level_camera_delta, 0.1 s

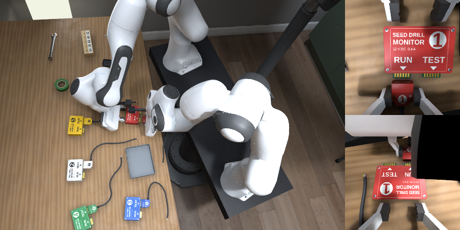R -66 1229 597, 65 76 -1, -1 0 -100, 40. L 50 1237 579, -28 96 1, 1 0 100, 31. Camera 1254, 12 89 44, 99 -14 0

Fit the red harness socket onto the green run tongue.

R502505498500500500500 L499500499500500500469
